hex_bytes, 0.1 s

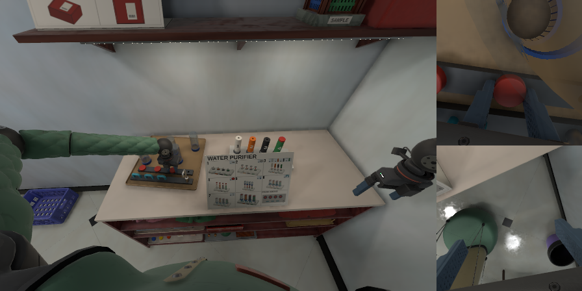R 540 503 237, 0 100 0, 99 0 -12, 110. L -277 784 523, 0 100 0, 99 0 -16, 36. Base. Head 7 47. Camera 819, 0 74 68, 100 0 0

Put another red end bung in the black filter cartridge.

8008008008008008000008067FE7C8800800800C4E800800800800800
